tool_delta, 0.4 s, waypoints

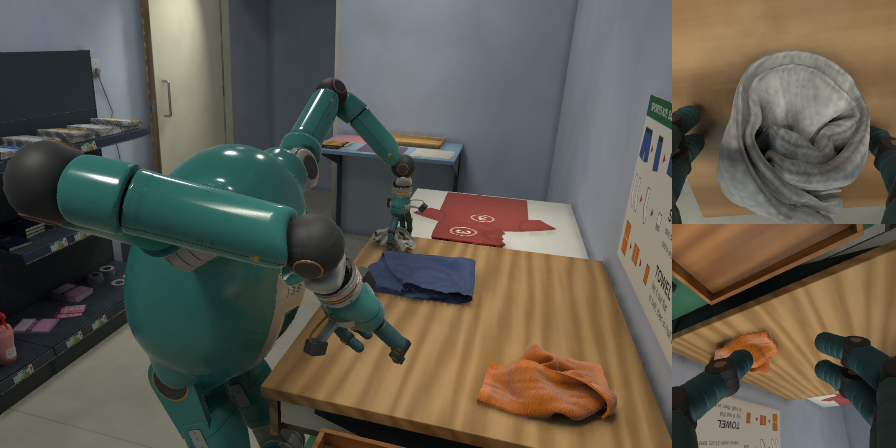R 70 413 667, 39 81 44, -74 -1 67, 46, tips 0 -32 146, 12 31 147, -12 31 146. L 210 598 1584, 0 100 1, -45 1 -89, 121, tips 0 70 146, 12 -69 146, -12 -69 147. Base. Camera 1476, 1 33 94, 100 -3 0

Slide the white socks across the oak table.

R500500500500500500501t500500500i500500500m500499500 L501499479501500499501t500500500i500499500m500499500 B499500500
